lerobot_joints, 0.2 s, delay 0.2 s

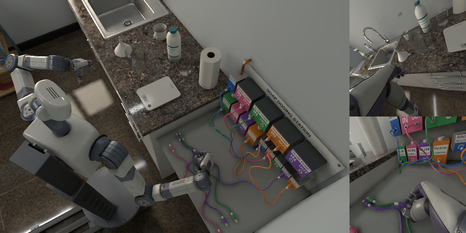R joints -9 19 63 105 71 -92 1, 354 -509 24, 31 65 -69, 90 -43 0, 4, tips 15 32 124, 16 59 126, 7 44 66, -9 41 59, -21 40 53. L joints 93 60 -60 140 80 -103 75, 402 198 272, 0 0 -100, -100 0 0, 96, tips 15 12 123, 21 -106 124, 4 -106 125, -13 -107 122, -28 -104 102. Torso joints 632. Base. Camera -152 -688 1375, 42 26 -87, 47 -88 -4
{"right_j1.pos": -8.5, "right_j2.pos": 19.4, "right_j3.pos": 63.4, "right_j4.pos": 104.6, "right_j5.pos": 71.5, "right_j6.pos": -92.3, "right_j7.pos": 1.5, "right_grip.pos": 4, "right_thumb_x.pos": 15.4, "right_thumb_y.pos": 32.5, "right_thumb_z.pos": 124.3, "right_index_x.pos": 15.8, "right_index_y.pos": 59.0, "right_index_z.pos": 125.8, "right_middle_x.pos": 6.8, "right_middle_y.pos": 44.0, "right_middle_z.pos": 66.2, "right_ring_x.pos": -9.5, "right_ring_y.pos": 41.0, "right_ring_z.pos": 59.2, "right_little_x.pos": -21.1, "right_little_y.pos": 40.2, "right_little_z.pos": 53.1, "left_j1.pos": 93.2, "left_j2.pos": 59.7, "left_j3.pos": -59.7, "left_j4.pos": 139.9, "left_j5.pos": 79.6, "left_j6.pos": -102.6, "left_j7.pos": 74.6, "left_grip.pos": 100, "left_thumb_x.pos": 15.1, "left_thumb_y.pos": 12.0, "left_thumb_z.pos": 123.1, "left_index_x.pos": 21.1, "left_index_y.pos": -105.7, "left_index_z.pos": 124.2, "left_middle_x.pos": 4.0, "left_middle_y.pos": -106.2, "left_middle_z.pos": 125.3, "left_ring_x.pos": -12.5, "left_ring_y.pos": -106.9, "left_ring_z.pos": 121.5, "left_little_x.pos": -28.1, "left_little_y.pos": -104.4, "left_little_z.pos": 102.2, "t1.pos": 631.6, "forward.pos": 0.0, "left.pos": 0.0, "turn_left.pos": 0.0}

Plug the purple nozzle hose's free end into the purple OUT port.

{"right_j1.pos": -8.7, "right_j2.pos": 18.5, "right_j3.pos": 62.9, "right_j4.pos": 105.0, "right_j5.pos": 71.1, "right_j6.pos": -91.7, "right_j7.pos": 1.2, "right_grip.pos": 0, "right_thumb_x.pos": 15.6, "right_thumb_y.pos": 38.7, "right_thumb_z.pos": 122.5, "right_index_x.pos": 16.8, "right_index_y.pos": 52.3, "right_index_z.pos": 123.9, "right_middle_x.pos": 6.8, "right_middle_y.pos": 44.0, "right_middle_z.pos": 66.9, "right_ring_x.pos": -9.5, "right_ring_y.pos": 41.4, "right_ring_z.pos": 59.0, "right_little_x.pos": -20.7, "right_little_y.pos": 40.7, "right_little_z.pos": 54.0, "left_j1.pos": 93.2, "left_j2.pos": 59.7, "left_j3.pos": -59.7, "left_j4.pos": 139.9, "left_j5.pos": 79.5, "left_j6.pos": -102.6, "left_j7.pos": 74.6, "left_grip.pos": 100, "left_thumb_x.pos": 15.1, "left_thumb_y.pos": 12.0, "left_thumb_z.pos": 123.1, "left_index_x.pos": 21.1, "left_index_y.pos": -105.7, "left_index_z.pos": 124.2, "left_middle_x.pos": 4.0, "left_middle_y.pos": -106.2, "left_middle_z.pos": 125.3, "left_ring_x.pos": -12.5, "left_ring_y.pos": -106.9, "left_ring_z.pos": 121.5, "left_little_x.pos": -28.1, "left_little_y.pos": -104.4, "left_little_z.pos": 102.2, "t1.pos": 631.6, "forward.pos": 0.0, "left.pos": 0.0, "turn_left.pos": 0.0}
